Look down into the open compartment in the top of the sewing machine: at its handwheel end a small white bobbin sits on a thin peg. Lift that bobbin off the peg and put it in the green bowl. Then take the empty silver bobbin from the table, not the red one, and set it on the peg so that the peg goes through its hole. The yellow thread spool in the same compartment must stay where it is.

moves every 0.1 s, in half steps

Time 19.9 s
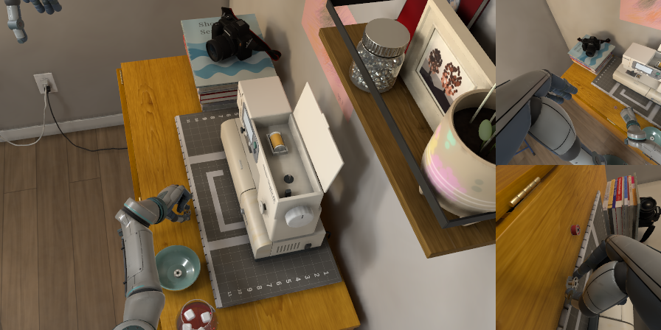C555 R480799420561579503496499600001t515532622i516564622m506533579r492530571l483531563e465739311 L424641417523593471481475405093t515510622i521397619m504395623r487394619l472398598e372664377

R502438499e505474488
R508426498t499505499e505464491
R511414499e502456490
R515406499500502496500e501452493
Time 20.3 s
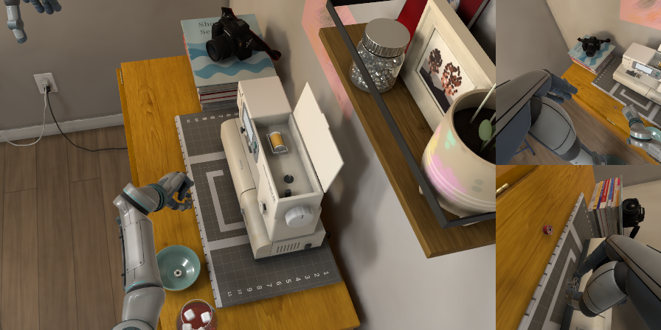C555 R482782420562579503496499600001t514532622i516564622m506533579r492530571l483531563e466732309 L424641417523593471481475405093t515510622i521397619m504395623r487394619l472398598e372664377

R521400497498504492500e499450494
R522400496498504492500e497452495
R524402495499504494500e496456495
R527400496501504493500e494456496
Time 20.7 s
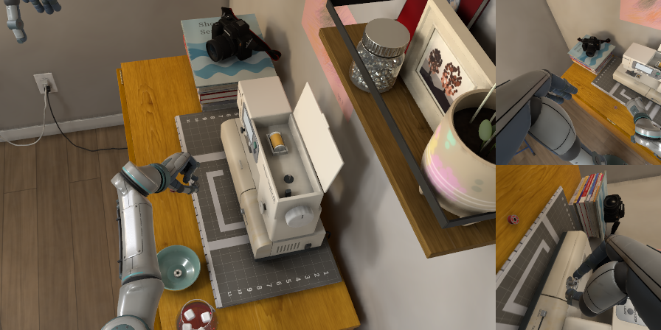C555 R487760419566575501499500600001t514532622i516564622m506533579r492530571l483531563e466722308 L424641417523593471481475405093t515510622i521397619m504395623r487394619l472398598e372664377

R527398496500502491500e492456497
R529400495498502492500e491460500
R533402495498504492500e491466500
R543410492500504491500
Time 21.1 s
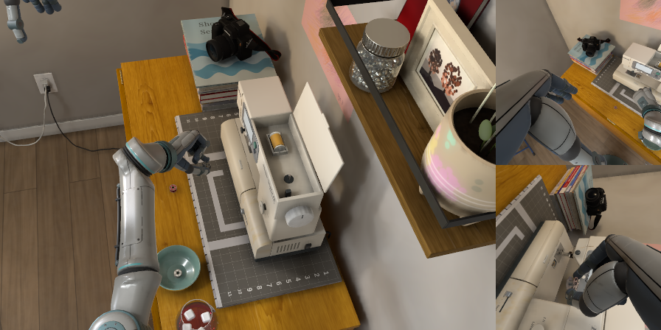C555 R494738417571571499501500600001t514532622i516564622m506533579r492530571l483531563e464713308 L424641417523593471481475405093t515510622i521397619m504395623r487394619l472398598e372664377

R553416490500504491500
R568426485500506496500
R579440484500506500500e495492507
R589460481501504502500e499506507
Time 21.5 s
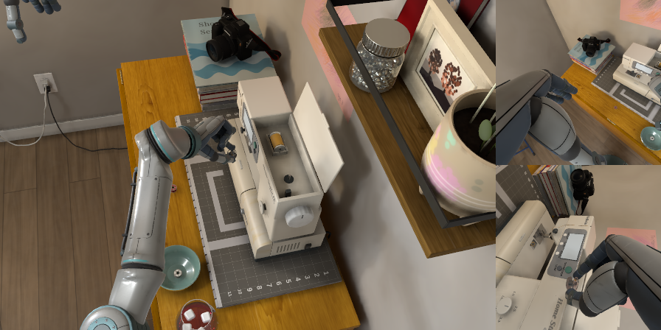C555 R509723414572569496505500600001t514532622i516564622m506533579r492530571l483531563e462708308 L424641417523593471481475405093t515510622i521397619m504395623r487394619l472398598e372664377

R591482480502504504500t501506498i501495499m500500499e501512506
R588494479502506504500t501507498i501494499m500500498r500500497l500501500e500512509
R582500480t500509498i501492499m500500497r500500496l500500499
R573504485501504502500m500500496l501500498
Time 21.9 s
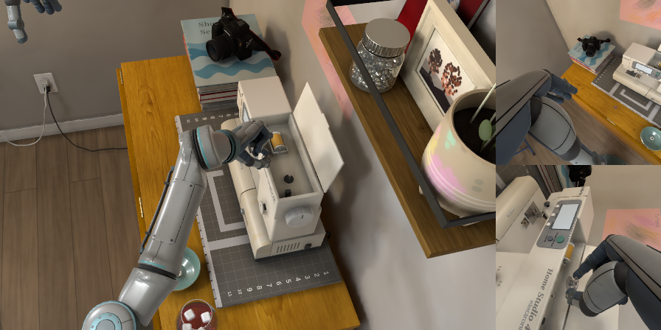C555 R527722409570571494508500600001t514532622i516563622m506533576r492530569l483531561e462711311 L424641417523593471481475405093t515510622i521397619m504395623r487394619l472398598e372664377

R565504486501504502500r500500496
R552514492503502505500t501509497m500499498l501500499
R545522496502502508500
R529528499502502508500
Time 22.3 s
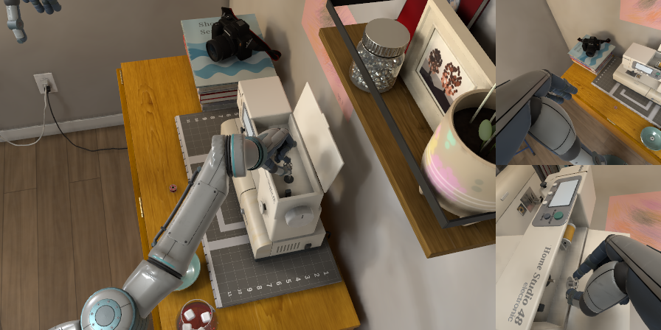C555 R537725408567574494510499599000t513532622i516563622m507533574r492530567l483531559e460712318 L424641417523593471481475405093t515510622i521397619m504395623r487394619l472398598e372664377

R517530503503500510500t502507498i501494499r499500498
R511528504502500508500i501495499r499500499
R506520504501500506500t501505498i500496499m500501502r499500500l501500502
R503510501500500504500t500506498i500496499m500501503r500500502l501500503
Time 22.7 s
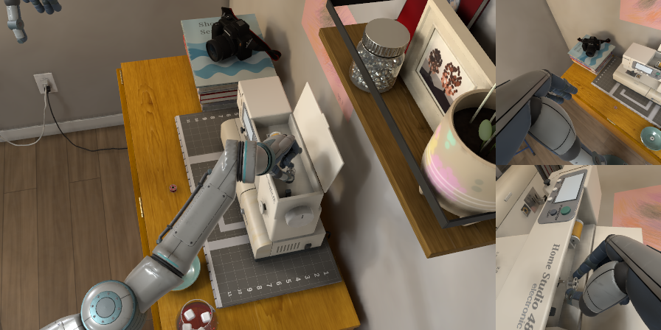C555 R540731408562579495511499599001t514532622i516563622m507533575r492530567l483531560e459715322 L424641417523593471481475405093t515510622i521397619m504395623r487394619l472398598e372664377

Rm500501503l501500504
Rm500500502
R500500500
hold
R501502502
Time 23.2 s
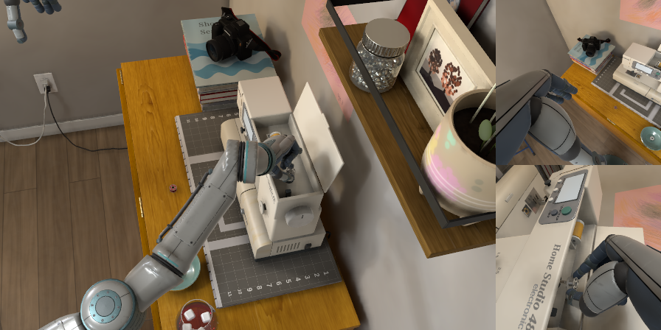C555 R540731408561579495510499599001t514532622i516563622m507533577r492530570l483530562e459715322 L424641417523593471481475405093t515510622i521397619m504395623r487394619l472398598e372664377

R501506502
R501506502
R500506500
R500506500
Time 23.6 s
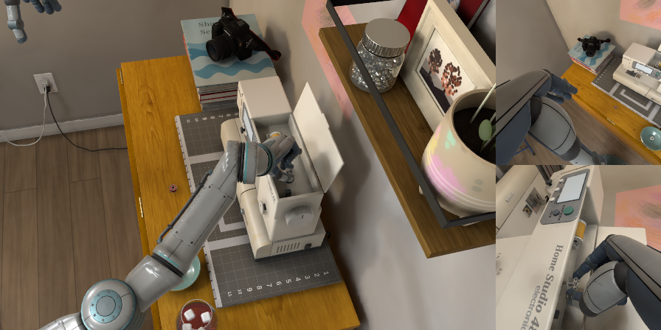C555 R540732409561579495510499599001t514532622i516563622m507533577r492530570l483530562e459715322 L424641417523593471481475405093t515510622i521397619m504395623r487394619l472398598e372664377

R500506500
R500504500
hold
hold
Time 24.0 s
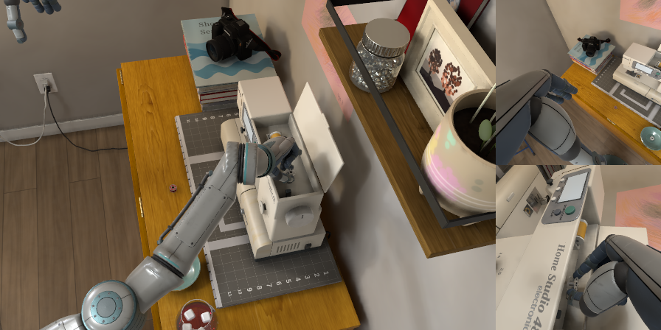C555 R540733409561579495511499599001t513532622i516563622m507533577r492530570l483530562e459715322 L424641417523593471481475405093t515510622i521397619m504395623r487394619l472398598e372664377

R500498500
R500496500
R498496501
R497496499
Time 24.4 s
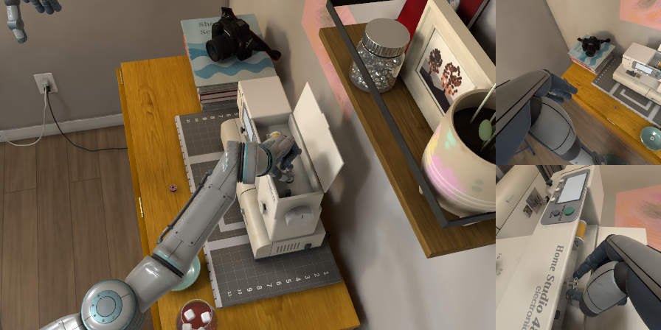C555 R540732409561579495510499599001t513532622i516563622m507533577r492530570l483530562e459715322 L424641417523593471481475405093t515510622i521397619m504395623r487394619l472398598e372664377

R499498498
hold
hold
Rt502506498m500500501r499500500
R501500502
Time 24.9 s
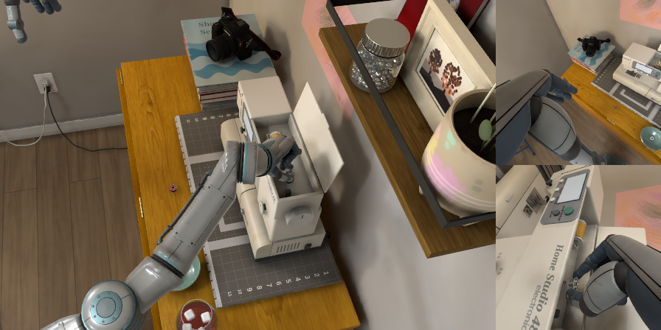C555 R540732408561579495510499599001t513532622i516563622m507533578r492530570l483530562e459715322 L424641417523593471481475405093t515510622i521397619m504395623r487394619l472398598e372664377

R501502502
R500504500
R500506500
hold
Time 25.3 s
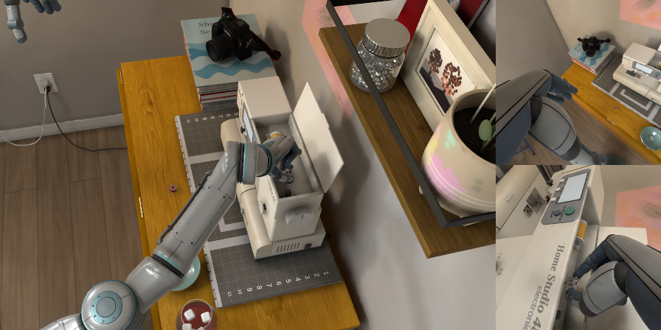C555 R540733409561579495510499599001t514532622i516564622m507533578r492530570l483530563e459715322 L424641417523593471481475405093t515510622i521397619m504395623r487394619l472398598e372664377

R500504500
hold
hold
hold
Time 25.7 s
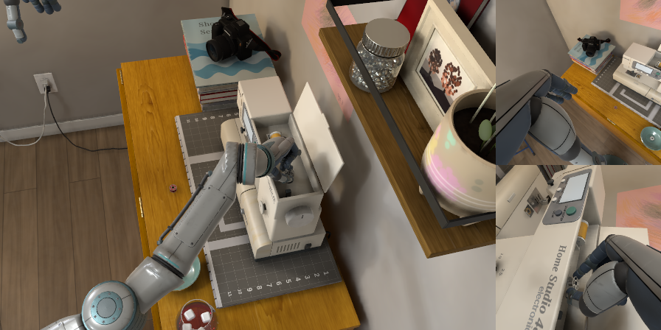C555 R540733409561579494510499599000t514533622i516563622m507533578r492530570l483530563e459716322 L424641417523593471481475405093t515510622i521397619m504395623r487394619l472398598e372664377

R502500499
hold
R500502500
R500506500
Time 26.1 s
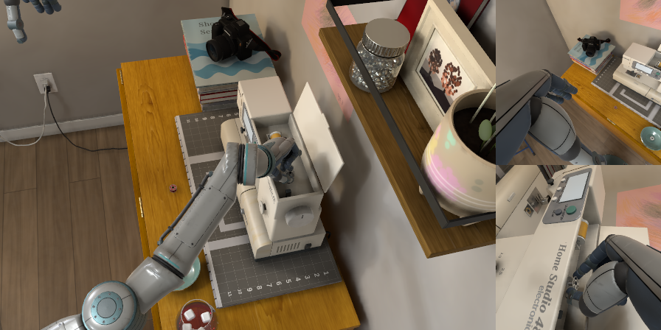C555 R540733409561579495510499599000t515533622i516563622m507533578r492530570l483530563e459716322 L424641417523593471481475405093t515510622i521397619m504395623r487394619l472398598e372664377

hold
hold
Rt500505499
hold
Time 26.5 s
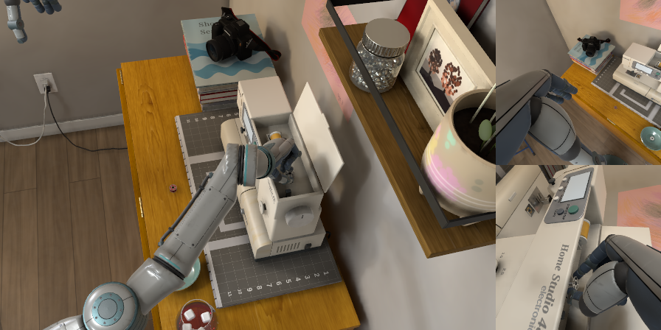C555 R540734409561579494510499599000t514533622i516563622m507533578r492530570l483530563e459716321 L424641417523593471481475405093t515510622i521397619m504395623r487394619l472398598e372664377

hold
R502504499
R502508499
R500510500
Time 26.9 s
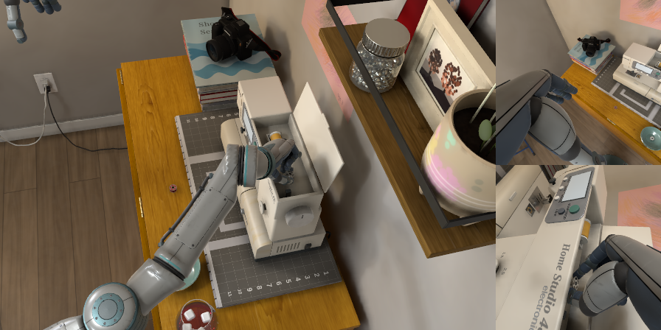C555 R540735408561579495510499599000t514533622i516563622m507533578r492530570l483530563e460716321 L424641417523593471481475405093t515510622i521397619m504395623r487394619l472398598e372664377

R500508500e504510498
hold
R500502500
hold
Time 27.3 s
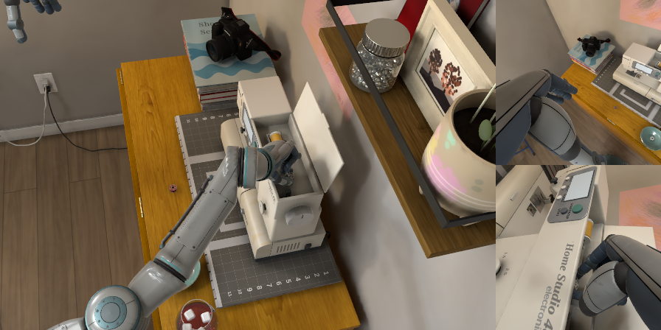C555 R540736409561579495510499599000t514533622i516563622m507533578r492530570l483530563e460717321 L424641417523593471481475405093t515510622i521397619m504395623r487394619l472398598e372664377

hold
Rt500503499i501497499l500501501
Rt500501500i500499500l500500501
Rt500499500i500501500r501500500l501500500
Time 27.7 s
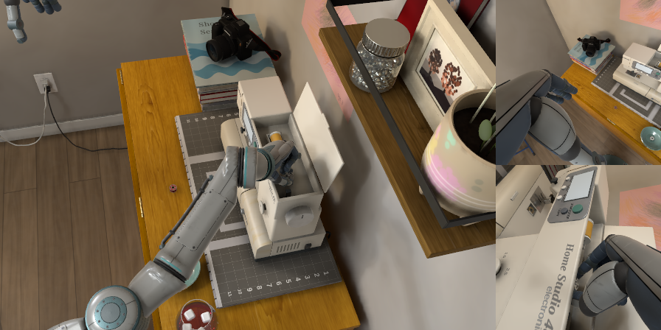C555 R540736408561579495510499599001t514533622i516564622m507533578r492530571l482531563e460718320 L424641417523593471481475405093t515510622i521397619m504395623r487394619l472398598e372664377

Rt500497500i499503500r501500500l501500500
Rt500495500i499504501r499500500
Rt501494500i500504500m500501503r499501503l500500502
Rt501496500m500501505r499500504
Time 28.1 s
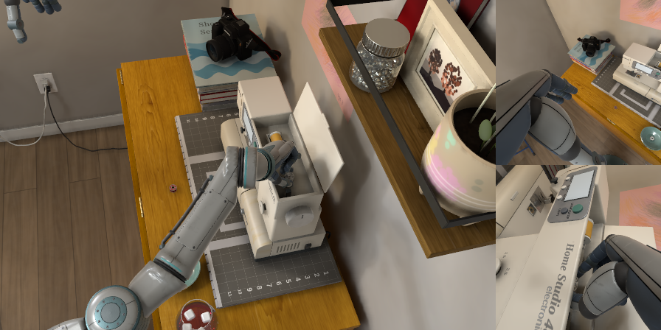C555 R540736408561579494510499599006t514529622i515567623m507533578r492530571l483530563e460717320 L424641417523593471481475405093t515510622i521397619m504395623r487394619l472398598e372664377

Ri500501500m500502506r500500505l500501502
R500498500m500501503r500501503l500501502
R500488500m500502503r500501503l500502506
R499476498
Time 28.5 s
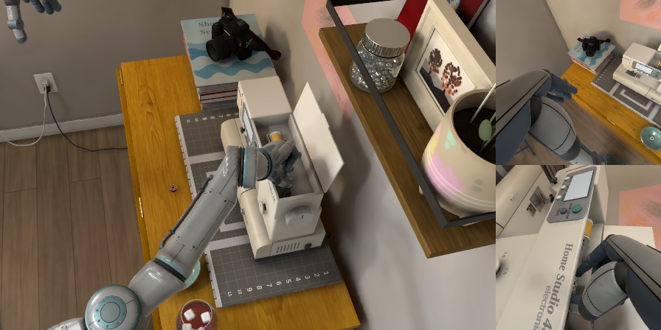C555 R540735408561579494510499599011t515526622i515569623m507535584r491531577l482532567e460717321 L424641417523593471481475405093t515510622i521397619m504395623r487394619l472398598e372664377

R495466498499500494500m500501502
R490458494498500487500
R480452485497500486500
R467452474497500486500e518480440
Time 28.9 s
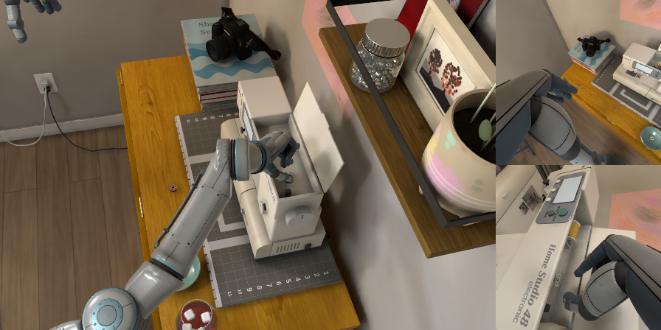C555 R539728408566575494510499599011t515526622i515569623m507536586r491531578l482532570e461713316 L424641417523593471481475405093t515510622i521397619m504395623r487394619l472398598e372664377

R452458461498500487500e520488419
R440462449500500491500
R432464442499500494500
R430466443499500494500
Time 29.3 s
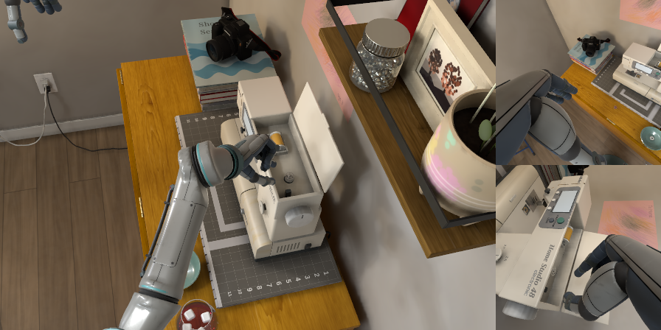C555 R526717397573568493510499599011t515526622i515569623m507536586r491531578l482532570e464709298 L424641417523593471481475405093t515510622i521397619m504395623r487394619l472398598e372664377

R434468447499500494500e499486434
R441472453497500495500e496490446
R456478464e494488461
R466482472499500498500e495490471
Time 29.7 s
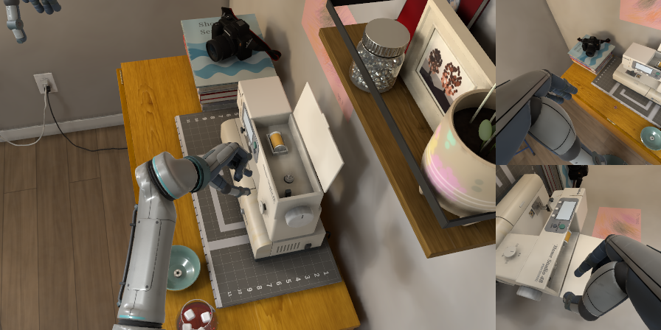C555 R513711387576565493510499599012t515526622i515569623m507536586r491531578l482532570e464706285 L424641417523593471481475405093t515510622i521397619m504395623r487394619l472398598e372664377

R481490485
hold
hold
hold
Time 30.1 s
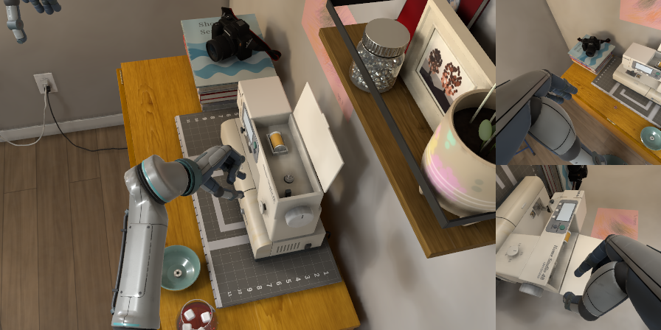C555 R511710384576564493510499599011t515526622i515569623m507536586r491531578l482532570e463706283 L424641417523593471481475405093t515510622i521397619m504395623r487394619l472398598e372664377

hold
hold
hold
hold
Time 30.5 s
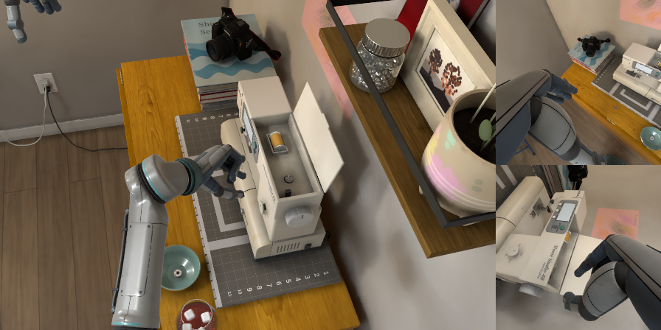C555 R511710385576564493510499599011t515526622i515569623m507536586r491531578l482532570e463706283 L424641417523593471481475405093t515510622i521397619m504395623r487394619l472398598e372664377

hold
hold
hold
hold
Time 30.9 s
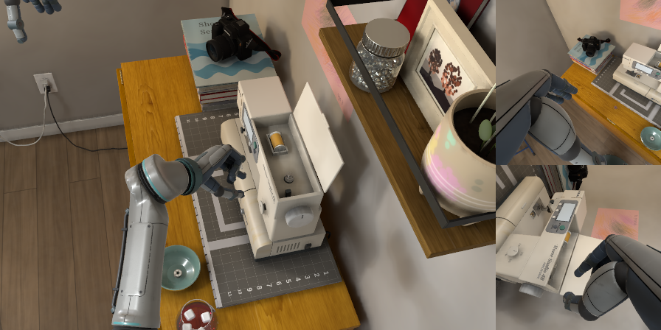C555 R511710385576564493510499599011t515526622i515569623m507536586r491531578l482532570e463706283 L424641417523593471481475405093t515510622i521397619m504395623r487394619l472398598e372664377

done
